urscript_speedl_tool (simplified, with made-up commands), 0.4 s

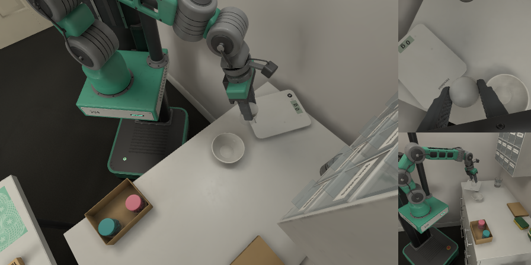R 151 542 352, 36 93 -11, -29 0 -96, 43. Camera 704, 0 89 45, 100 0 0

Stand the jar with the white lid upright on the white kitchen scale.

speedl(in_tool([0.123, -0.171, 0.090, 0.06, 0.00, -0.15]), a=5)
rq_move(165)
